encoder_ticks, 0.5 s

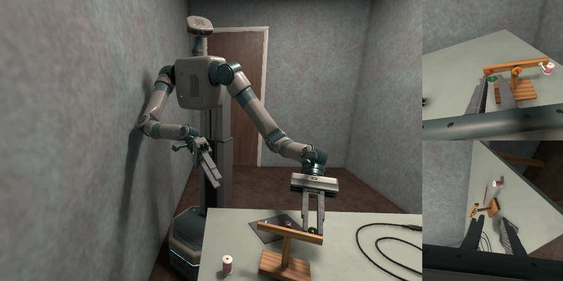R joints 48 -17 -85 75 20 -39 -50, 484 466 167, 31 81 -50, -32 -40 -86, 39. L joints -12 35 44 86 -120 47 -31, 490 791 122, 82 24 -52, 27 -96 -1, 24. Torso joints 841. Camera 1018 867 503, -75 -60 -27, -62 78 -1
2593,1854,1081,2903,2271,1602,1482,39,1914,2445,2554,3029,685,2585,1691,24,841

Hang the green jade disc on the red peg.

2593,1854,1081,2904,2271,1602,1482,39,1934,2454,2539,3008,680,2580,1690,21,841
